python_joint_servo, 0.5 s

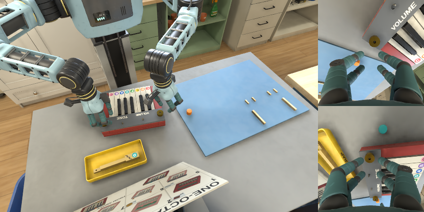R joints 97 50 -106 103 -86 73 74, 485 -187 86, 5 11 -99, -93 37 0, 30, tips 19 -23 131, 19 23 131, -19 21 130, -19 -21 130. L joints 86 8 -92 62 -95 95 -107, 538 51 89, -5 16 -99, -94 -33 0, 30, tips 18 24 131, 19 -23 131, -19 -23 131, -19 23 131. Torso joints 698. Base. Camera 922 -153 630, -57 24 -79, 45 89 -5
right.servo_j([1.697, 0.873, -1.846, 1.800, -1.504, 1.267, 1.283])
right.gripper.move(0.030)
right.move_thumb(0.019, -0.023, 0.131)
right.move_index(0.019, 0.023, 0.131)
right.move_middle(-0.019, 0.021, 0.130)
right.move_ring(-0.019, -0.021, 0.130)
left.servo_j([1.506, 0.136, -1.598, 1.074, -1.661, 1.664, -1.863])
left.gripper.move(0.030)
left.move_thumb(0.018, 0.024, 0.131)
left.move_index(0.019, -0.023, 0.131)
left.move_middle(-0.019, -0.023, 0.131)
left.move_ring(-0.019, 0.023, 0.131)
torso.move(0.698)
base.move(0.000, 0.000, 0.000)

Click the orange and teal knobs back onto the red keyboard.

right.servo_j([1.684, 0.941, -1.826, 1.829, -1.397, 1.382, 0.069])
right.gripper.move(0.031)
right.move_middle(-0.019, 0.024, 0.131)
right.move_ring(-0.019, -0.022, 0.130)
left.servo_j([1.472, 0.218, -1.528, 1.032, -1.570, 1.693, -1.018])
left.gripper.move(0.031)
torso.move(0.697)
